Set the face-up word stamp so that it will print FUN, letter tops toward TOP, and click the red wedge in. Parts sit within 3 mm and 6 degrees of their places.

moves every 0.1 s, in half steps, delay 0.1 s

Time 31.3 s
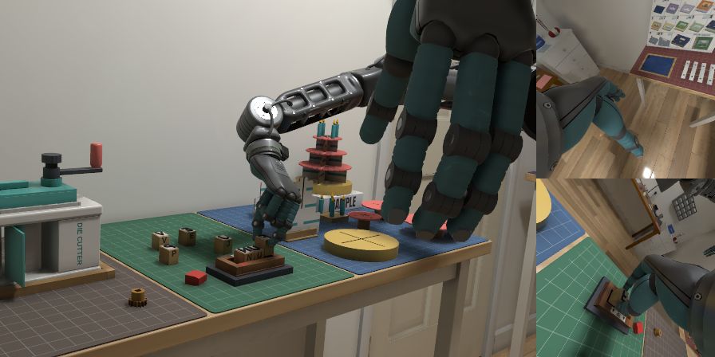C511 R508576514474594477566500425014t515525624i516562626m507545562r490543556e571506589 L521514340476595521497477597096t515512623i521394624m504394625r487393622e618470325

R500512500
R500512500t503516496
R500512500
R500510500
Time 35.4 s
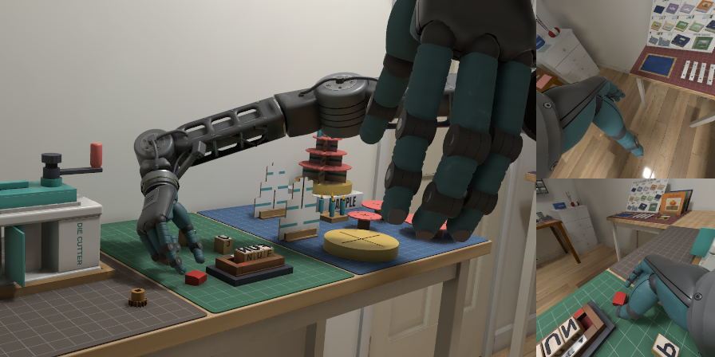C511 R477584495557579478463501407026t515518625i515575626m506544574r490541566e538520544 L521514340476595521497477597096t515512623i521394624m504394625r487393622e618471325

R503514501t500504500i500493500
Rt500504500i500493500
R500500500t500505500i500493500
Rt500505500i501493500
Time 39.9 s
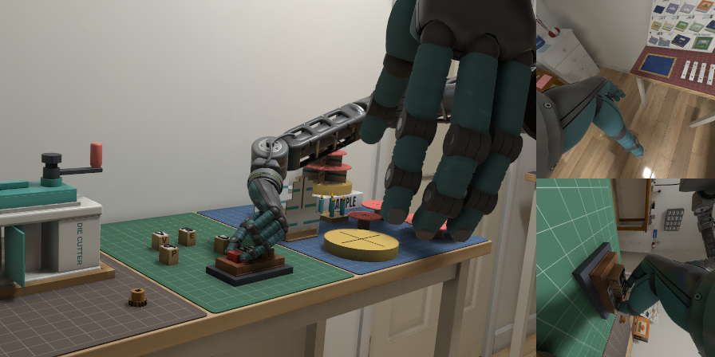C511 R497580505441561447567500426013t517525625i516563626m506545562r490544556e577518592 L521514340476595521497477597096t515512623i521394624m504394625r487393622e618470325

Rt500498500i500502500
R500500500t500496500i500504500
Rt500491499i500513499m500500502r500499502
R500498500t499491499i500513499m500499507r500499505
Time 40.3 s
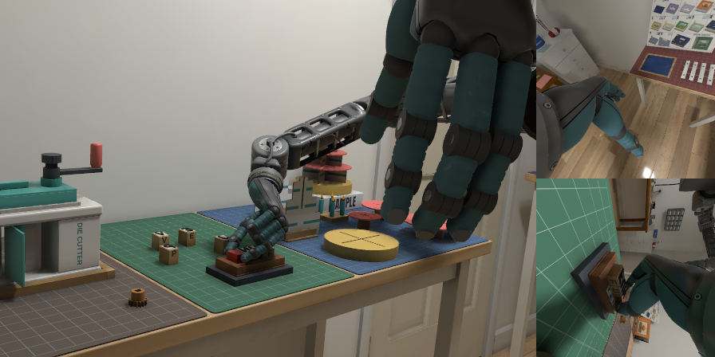C511 R497580505441562447567500426020t516521625i516568626m506545563r490543556e577517592 L521514340476595521497477597096t515512623i521394624m504394625r487393622e618470325

R500484500t499496500i500508500m500498508r500499505
R500466500t499501500m500498508r500499505
R497446499502506492500m500500505r500499505
R496434498507516481500m500501504r500499504
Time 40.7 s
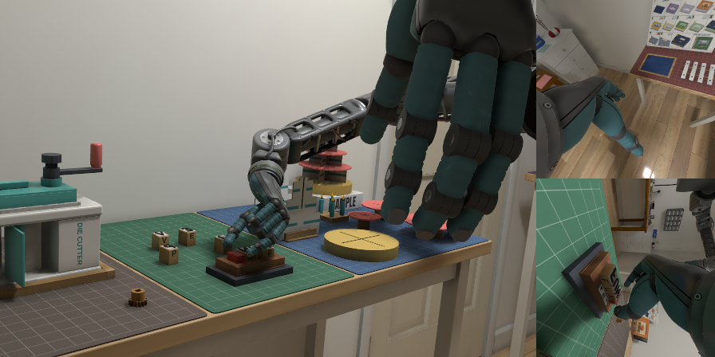C511 R497574505442563449566499425027t515517624i516576626m506543572r490542562e578515593 L521514340476595521497477597096t515512623i521394624m504394625r487393622e618470325

R495446496510524468500m500501502r500499504e492462498
R494466494513530457500r500499502
R492482495511534450500
R491492496507534451500
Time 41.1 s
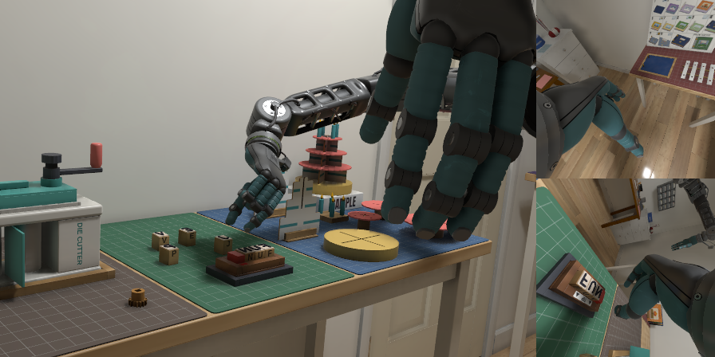C511 R496567505454582466548490413027t515518624i516576626m506544574r490540566e575508591 L521514340476595521497477597096t515512623i521394624m504394625r487393622e618470325

R492496498502534451500
R492498498500534451500
R490498499496534448500
R490500499493534450500
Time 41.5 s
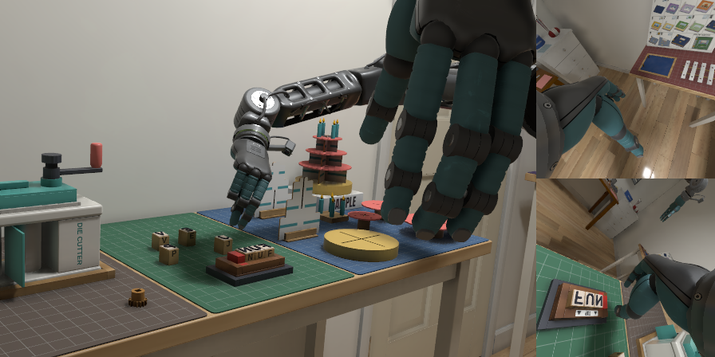C511 R495566505475593474523480405027t515518624i516576626m506544574r490540566e571506589 L521514340476595521497477597096t515512623i521394624m504394625r487393622e618470325

R489504502489534453500
R492508503487530456500
R494514501489524467500e494504494
R496516500493516481500e495502496
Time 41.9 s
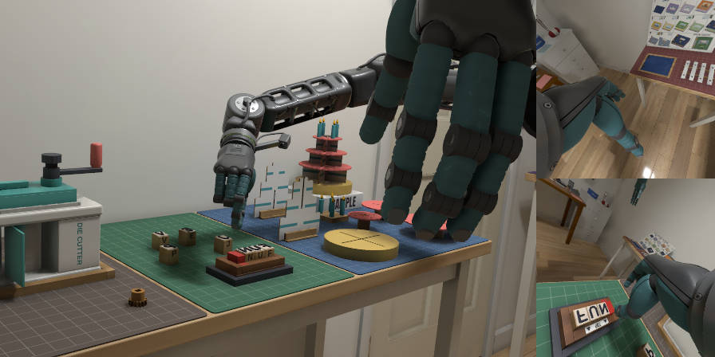C511 R494567505501595469492470405027t515518624i516576626m506544574r490540566e567507586 L521514340476595521497477597096t515512623i521394624m504394625r487393622e618470325

R498512501495508492500
hold
hold
hold
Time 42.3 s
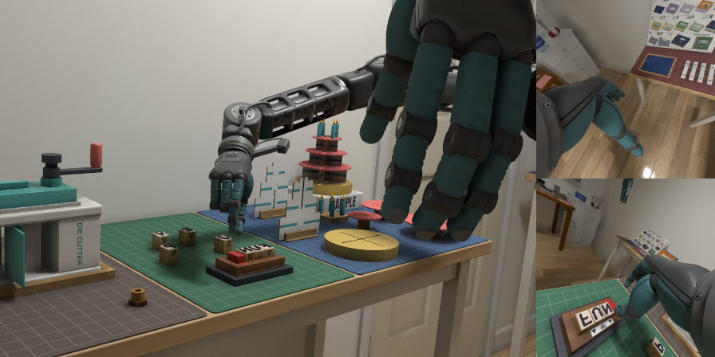C511 R494569505505594466485467407027t515518624i516576626m506544574r490540566e566507586 L521514340476595521497477597096t515512623i521394624m504394625r487393622e618470325

Rt504503501i499504500m500500501
Rt527515499i500522498m499499515r500499507
Rt548537487i504542490m497528546r498508533
Rt549556469i508553479m497581545r495549553
Rt524566456i509543477m499603516r492594533
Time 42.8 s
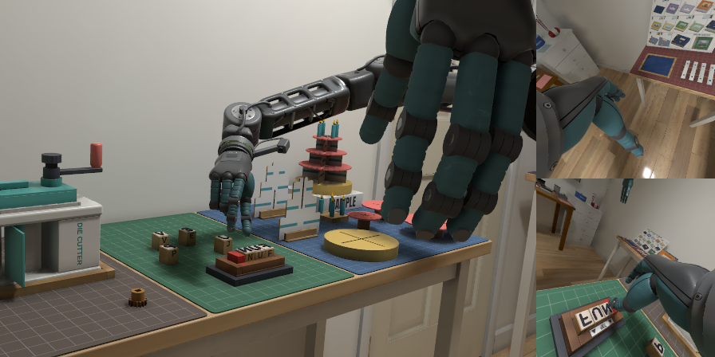C511 R494569505505594466486467407025t552539620i517605621m505552606r490541586e566507586 L521514340476595521497477597096t515512623i521394624m504394625r487393622e618470325

Rt496555460i508528480m501581488r492597499
Rt486533476r498562477
Rt490511492i501501499m500508494
Rt496494506i494478519m499479512r501496503
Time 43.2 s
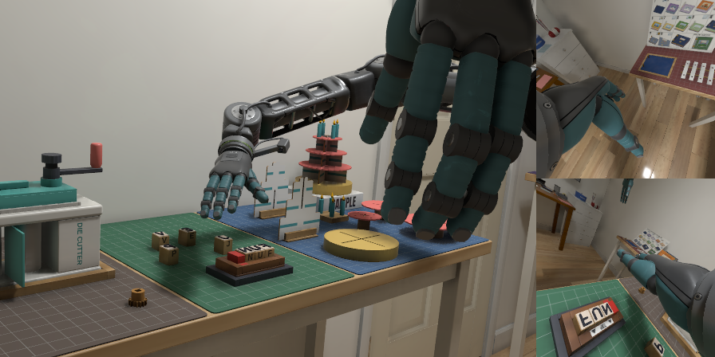C511 R494569505505594466486467407028t561601575i526642599m505648608r482642601e566507586 L521514340476595521497477597096t515512623i521394624m504394625r487393622e618470325

Rt493478513i491444530m499431515r503451522
Rt482464513i492419523m501403482r506409503
Rt470455502i497428509m503421455r507408464
Rt471462495m502462453r505444451
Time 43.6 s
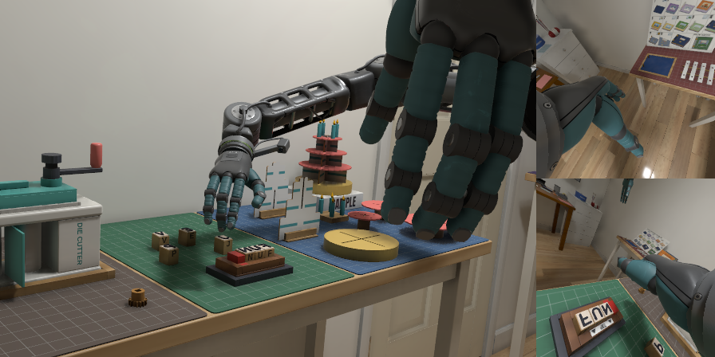C511 R494569505505594466486467407000t552584587i517593627m504582623r485596620e566507586 L521514340476595521497477597096t515512623i521394624m504394625r487393622e618470325

Rt480476494i501483496m501492476
Rt490489496i500494498m500499492r501498489
Rt497497498i500497499r500499494
R500510500t498498498r500500495
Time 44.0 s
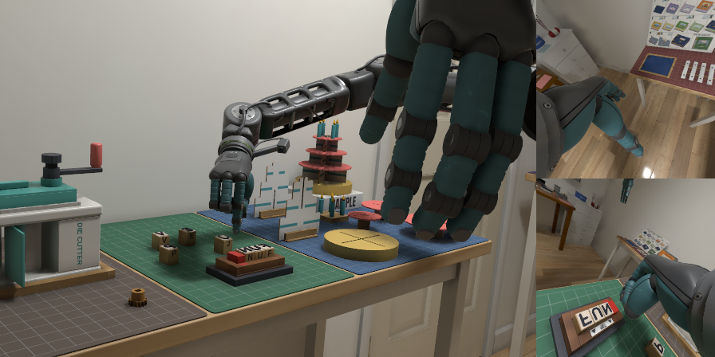C511 R494569505505594466486467407000t523546582i517549624m506544575r490540571e566507586 L521514340476595521497477597096t515512623i521394624m504394625r487393622e618470325

R500526500r500501496
R501538497i500499500
R501540497
R500532500
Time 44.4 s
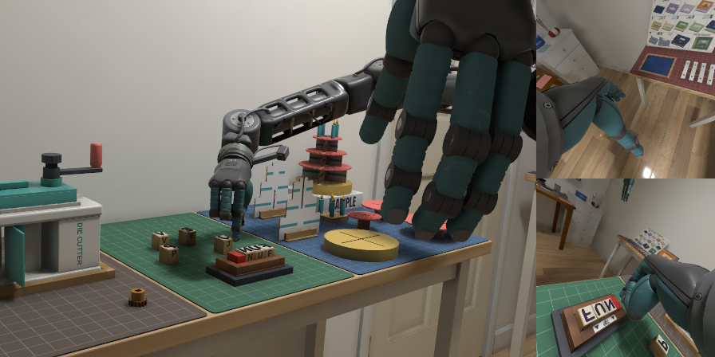C511 R494574505505594466486467407000t521545581i517548625m506544574r490540566e566509585 L521514340476595521497477597096t515512623i521394624m504394625r487393622e618470325

R500526500
R500520500
R502522499
R503528501
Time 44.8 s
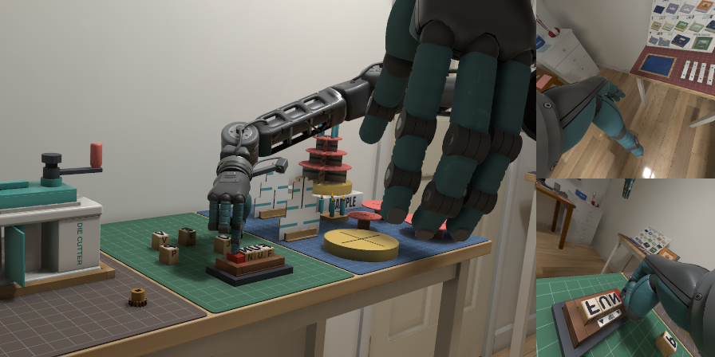C511 R494578504504594466486467407000t521544581i517548625m506544574r490540566e565511584 L521514340476595521497477597096t515512623i521394624m504394625r487393622e618470325

R504536502
R504538502
hold
hold
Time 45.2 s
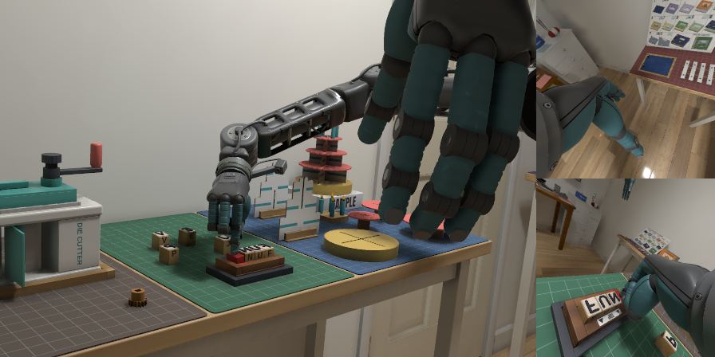C511 R494579504504593465486465407000t521544581i517548625m506544574r490540566e565512584 L520514341476595521497477597096t515512623i521394624m504394625r487393622e618470325

hold
R506528501
R506512501
R506490501
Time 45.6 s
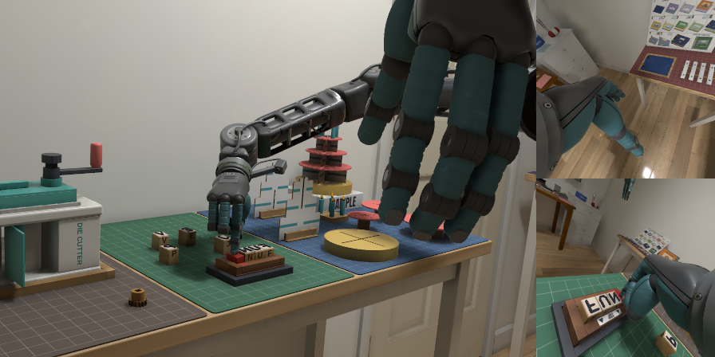C511 R494579505505594465486466407000t521544581i517549625m506544574r490540566e565512585 L521514340476595521497477597096t515512623i521394624m504394625r487393622e618471325

R506466499503500501500
R517446501500500512500
R540442508498500527500
R564450512496500538500
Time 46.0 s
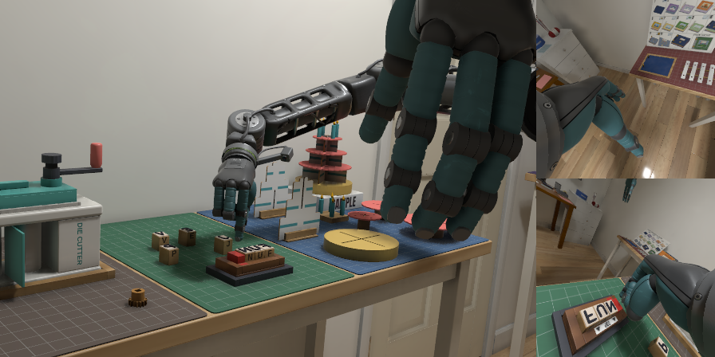C511 R498570505496594466489465407000t521544581i517548625m506544574r490540566e572508589 L520514340476595521497477597096t515512623i521394624m504394625r487393622e618471325

R576456512494500546500
R577458510493500549500
R577460510493498549500
R569466509493498542500
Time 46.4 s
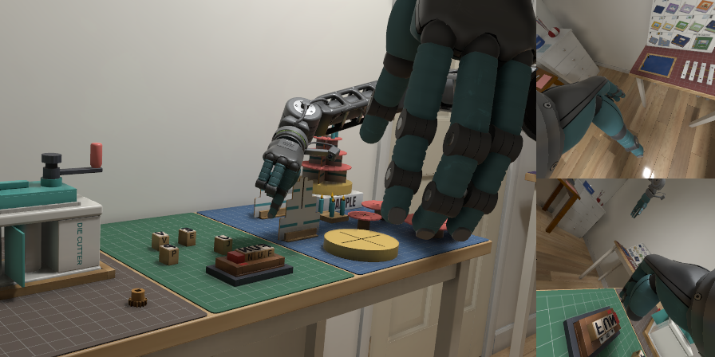C511 R513560507465585461502460409000t521544581i517548625m506544574r490540566e596510600 L521514340476595522497477597096t515512623i521394624m504394625r487393622e618471325

R552476508494500532500
R531486504497500521500
hold
hold
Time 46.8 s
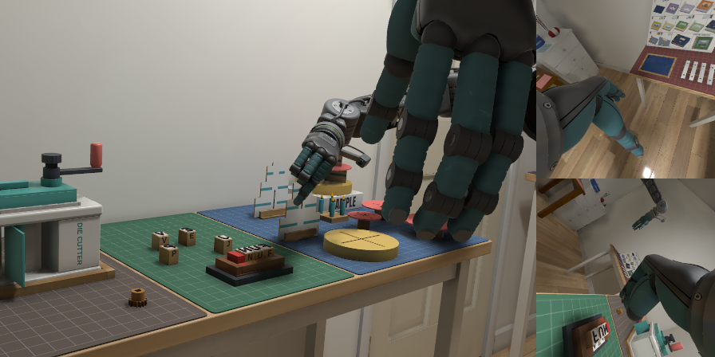C511 R520556508451577459509458410000t521544581i517548625m506544574r490540566e609512602 L521514340476595521497477597096t515512623i521394624m504394625r487393622e618471325

hold
R500500500
hold
hold
R489504497502504492500
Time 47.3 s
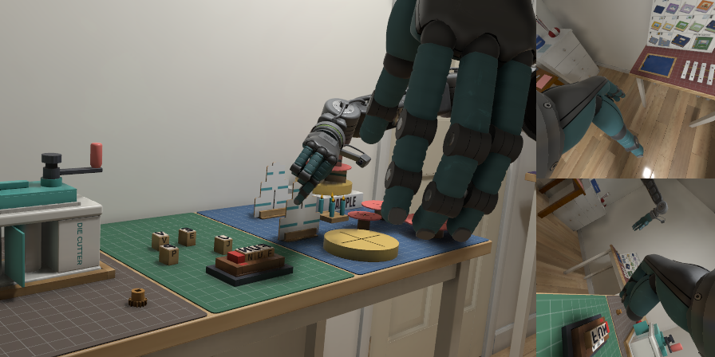C511 R520556508451577459509458410000t521544581i517548625m506544574r490540566e608512602 L521514340476595521497477597096t515512623i521394624m504394625r487393622e618470325

R476508496504510483500
R455514493504516472500
R441520489503522463500
R433526488501526457500e415484480
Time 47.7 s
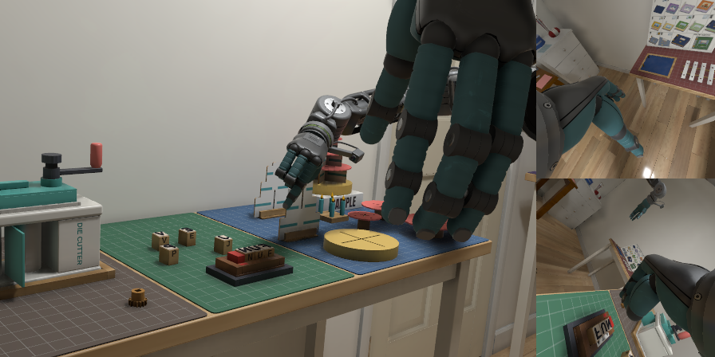C511 R512559507463586466492460409000t521544581i517548625m506544574r490540566e598511600 L521514340476595521497477597096t515512623i521394624m504394625r487393622e618470325

R430528490499528453500e413480474 Le502494499
R431530491495528454500e419482468
R436532493493526459500
R455530495494520471500
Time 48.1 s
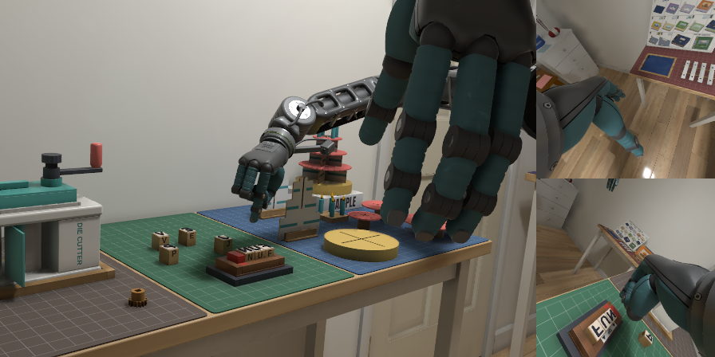C511 R498566505486594468462466414000t521544581i517548625m506544574r490540566e581507594 L521514340476595521497477597096t515512623i521394624m504394625r487393622e618470325

R473528495496512482500
R490518499
R497506499
hold
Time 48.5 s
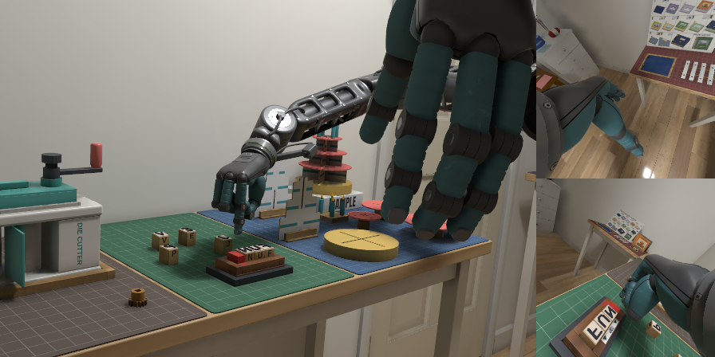C511 R495570505492594467455467417000t521544581i517548625m506544574r490540566e577508592 L521514340476595521497477597096t515512623i521394624m504394625r487393622e618470325

hold
hold
R498516501
R498530504
R498536501
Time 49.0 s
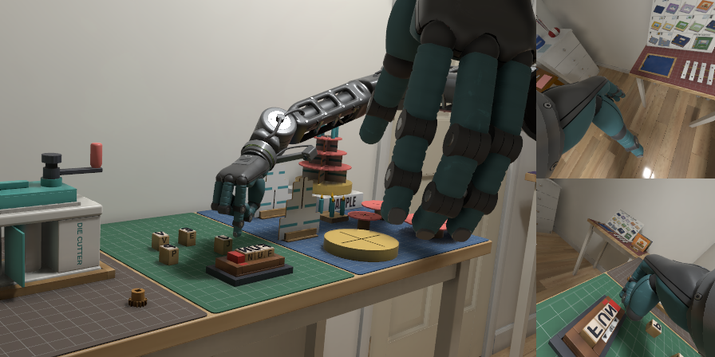C511 R495573505492594467455467417000t521544581i517548625m506544574r490540566e576509592 L521514340476595521497477597096t515512623i521394624m504394625r487393622e618470325

R498532501
R498526501
R500520500
R500518500
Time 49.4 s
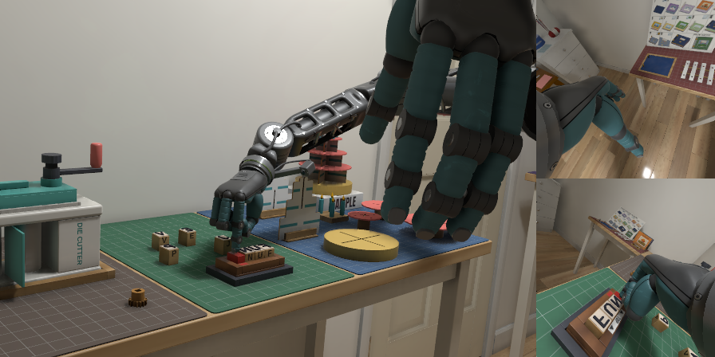C511 R495578505492594467455467417000t521544581i517548625m506544574r490540566e575511591 L521514340476595521497477597096t515512623i521394624m504394625r487393622e618470325

R500518500
R503524501
R504532502
R504538502i500501500
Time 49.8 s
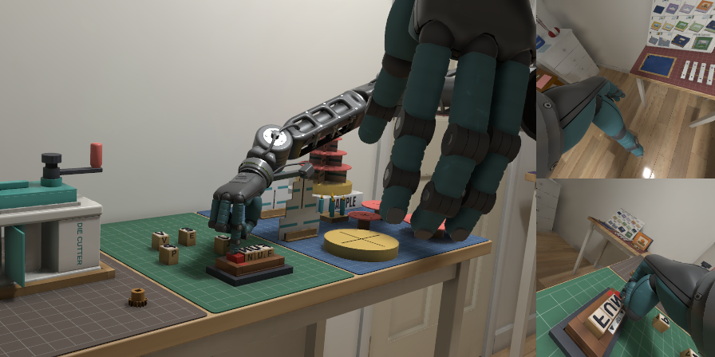C511 R494579505491594466455466417000t521544581i517547624m506544574r490540566e575512591 L520514340476595521497477597096t515512623i521394624m504394625r487393622e618470325

R507542503
R507542503
hold
hold
R507538503
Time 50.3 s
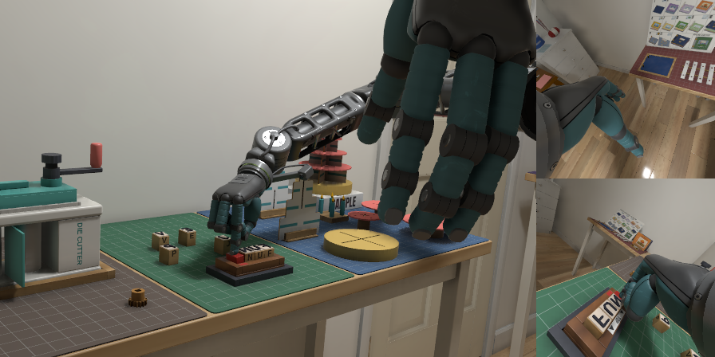C511 R494579504491593465455465418000t521544580i518546624m506544574r490540566e575512591 L520514340476595521497477597096t515512623i521394624m504394625r487393622e618470325

R508524502i499503501
R508506502
R507484503i499503501
R506458501501500502500
R507434500499500513500
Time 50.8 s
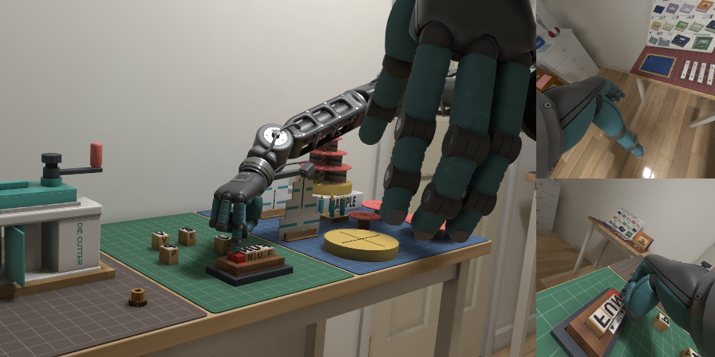C511 R495577505492594467455467417000t521544581i517548624m506544574r490540566e576510592 L521514340476595521497477597096t515512623i521394624m504394625r487393622e618470325

R511426503496500528500i500501500
R519426504493500542500i499500500
R524424504492500552500i500501500
R524426504494500554500
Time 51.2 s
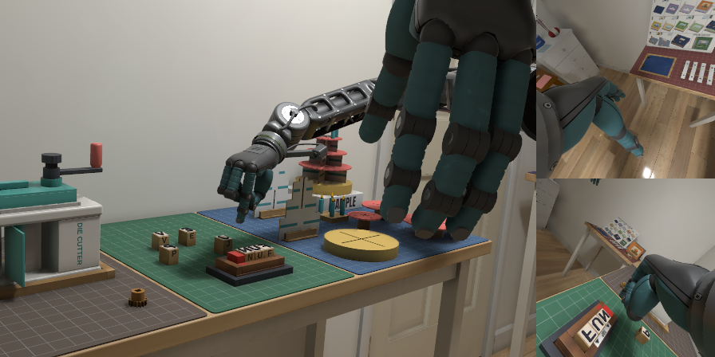C511 R497561505471589464464455418000t521544581i517547624m506544574r490540566e588510597 L521514340476595521497477597096t515512623i521394624m504394625r487393622e618470325

R521432503494500551500i500501500
R515448502495500541500
R510464501496500528500
R504482500497500514500
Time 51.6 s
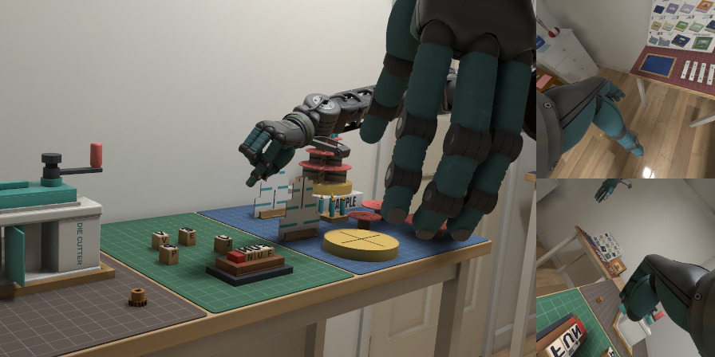C511 R500548506444573461481443420000t521544580i518546624m506544574r490540566e598511600 L521514340476595521497477597096t515512623i521394624m504394625r487393622e618470325

R501494502i500502501
hold
R500500500
hold
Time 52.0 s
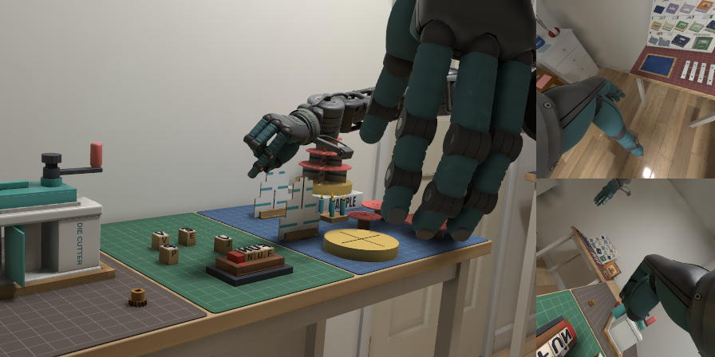C511 R500546506441570460483441421000t521544581i518548625m506544574r490540566e599511600 L521514340476595521497477597096t515512623i521394624m504394625r487393622e618470325

hold
hold
R496512498504500491500
R491526496505500478500
R482542495507500462500
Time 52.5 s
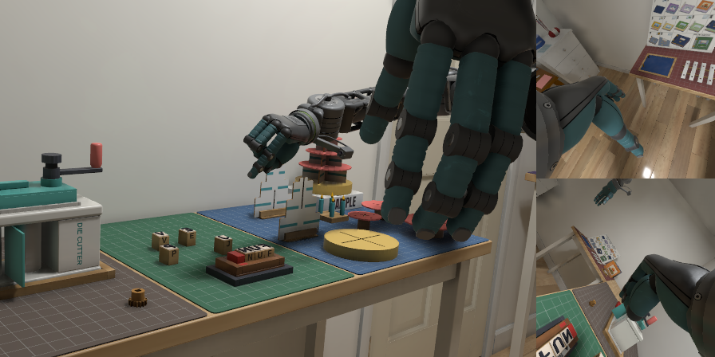C511 R500547506443572461482442421000t521544581i518548625m506544574r490540566e598511600 L521514340476595521497477597096t515512623i521394624m504394625r487393622e618470325

R478556495510500449500
R476566496508500441500
R476572496505502440500e424484470 Le502500499
R482564495505502455500e438488473
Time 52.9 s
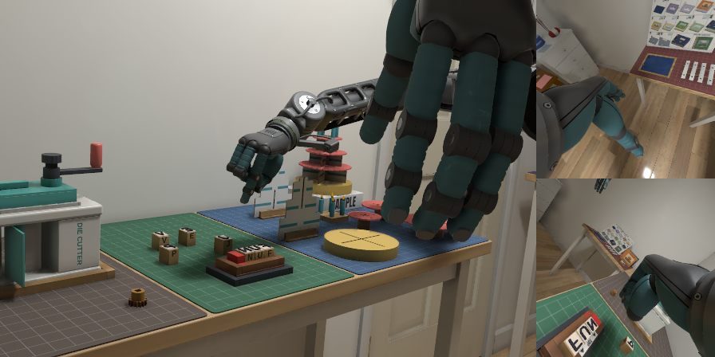C511 R496561505475590465462458417000t521544581i518548625m506544574r490540566e582509595 L521514340476595521497477597096t515512623i521394624m504394625r487393622e618470325

R489548497504502472500
R496530500500500486500
R500512500
hold
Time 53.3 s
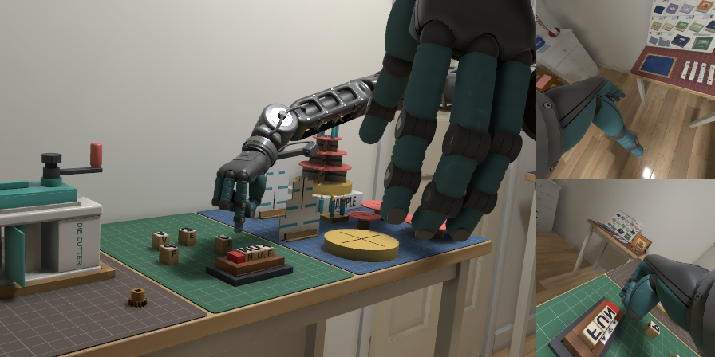C511 R495570505493594467455467417000t521544581i518548625m506544574r490540566e577509592 L521514340476595521497477597096t515512623i521394624m504394625r487393622e618470325

hold
hold
R498518501
R497534502
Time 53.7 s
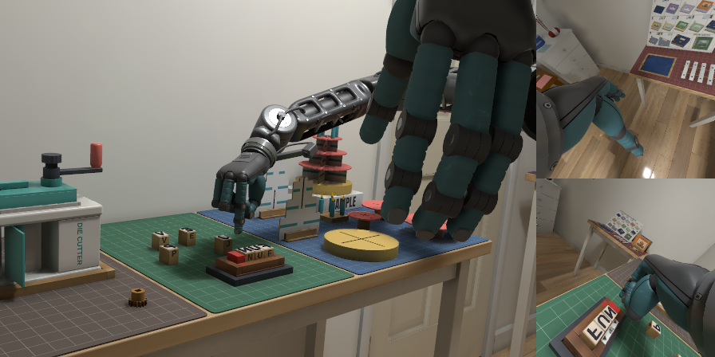C511 R495571505492594467455467417000t521544581i518548625m506544574r490540566e576509592 L521514340476595521497477597096t515512623i521394624m504394625r487393622e618470325

R498540501
R498532501
R501526502
R500522500
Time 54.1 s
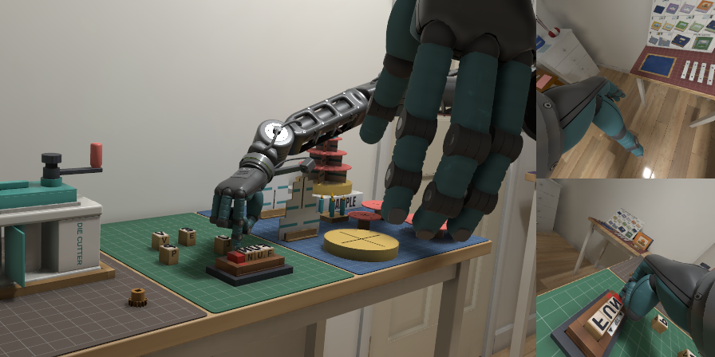C511 R495578505492594467455467417000t521544581i518548625m506544574r490540566e575512591 L521514340476595521497477597096t515512623i521394624m504394625r487393622e618470325

R500520500
R501522502
R501530502i499500500
R504538502
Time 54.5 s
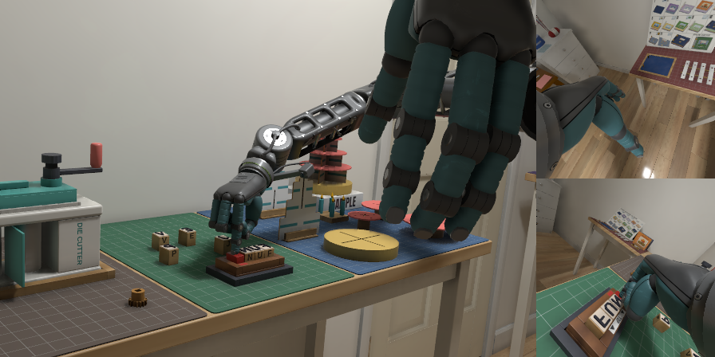C511 R494579505492594466455466417000t521544581i518547624m506544574r490540566e575513591 L521514340476595521497477597096t515512623i521394624m504394625r487393622e618470325

R504544502i499501500
R505548504
R505548504
hold
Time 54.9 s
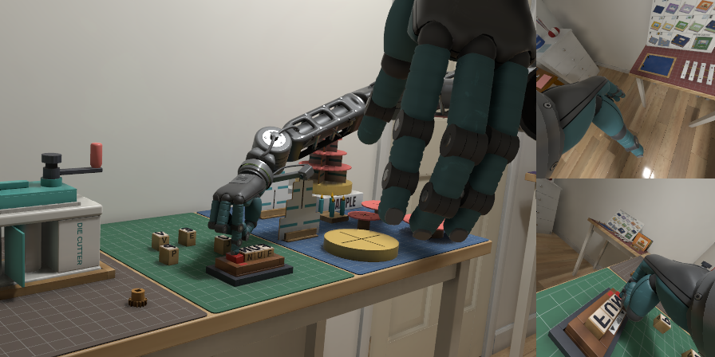C511 R494579504492593465456465418000t521544580i518546624m506544574r490540566e575513591 L520514340476595521497477597096t515512623i521394624m504394625r487393622e618470325

hold
R506546506
R506532506
R505512504i499503501
R504488502i499503501
R504462502503502501500i499503501
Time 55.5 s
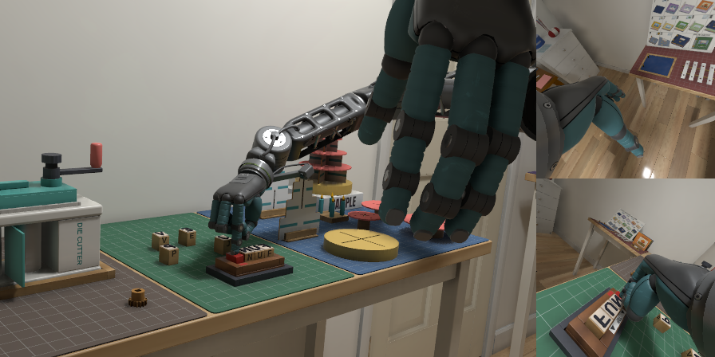C511 R494578505492594466455466417000t521544580i517547624m506544574r490540566e575512591 L521514340476595521497477597096t515512623i521394624m504394625r487393622e618470325

R506436501499502513500
R511426503497500525500i500501500
R519424504495500541500
R524422504492500552500
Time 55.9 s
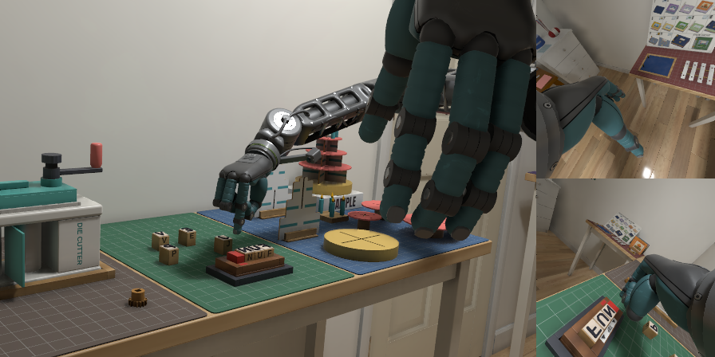C511 R496566505481592465459460418000t521544581i517547624m506544574r490540566e584510596 L521514340476595521497477597096t515512623i521394624m504394625r487393622e618470325

R525424503492500555500
R523428502492498552500i500502501
R517444504496500543500
R511464503498500530500
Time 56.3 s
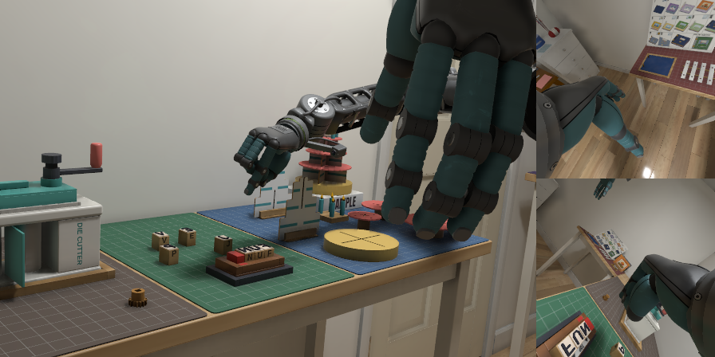C511 R499549506448576461478444420000t521544581i518547624m506544574r490540566e597511600 L521514340476595521497477597096t515512623i521394624m504394625r487393622e618470325

R504482500498500515500
hold
hold
hold
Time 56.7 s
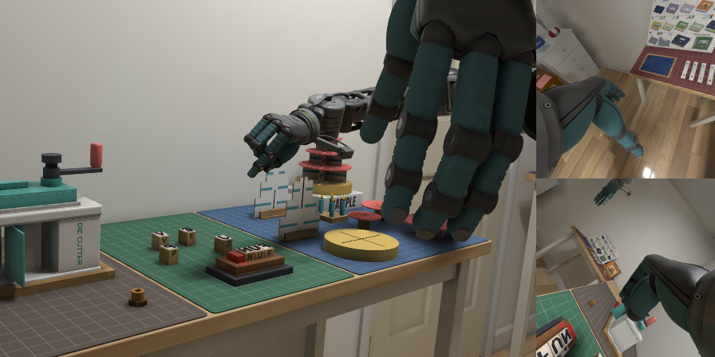C511 R500546506441570460483441421000t521544581i518548625m506544574r490540566e599512600 L521514340476595521497477597096t515512623i521394624m504394625r487393622e618470325

hold
hold
R497514499501500490500
R492530498502498477500
R483550496506498461500
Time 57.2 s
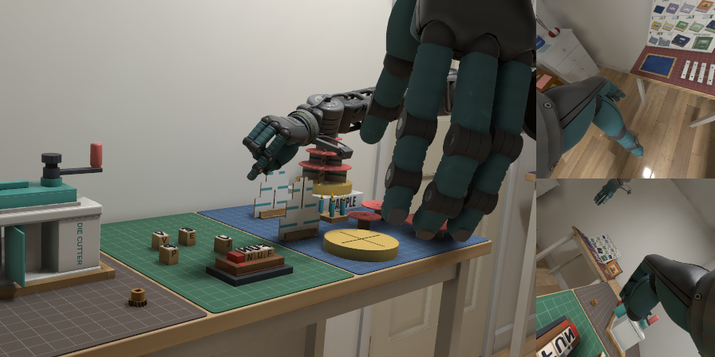C511 R500549505447575460480443420000t521544581i518548625m506544574r490540566e597512600 L521514340476595521497477597096t515512623i521394624m504394625r487393622e618470325

R478566495508500448500
R475576497508502441500
R477578498506502442500e424488472
R482570497507500455500
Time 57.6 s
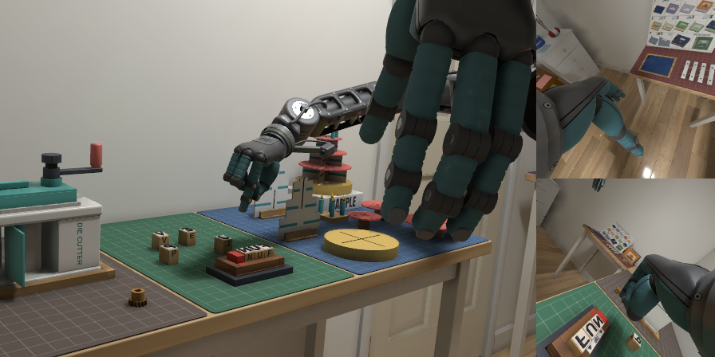C511 R496565505480591465460459418000t521544581i518548625m506544574r490540566e583510595 L521514340476595521497477597096t515512623i521394624m504394625r487393622e618470325

R489560497505500471500
R494552499502500485500
R500540500
R500522500
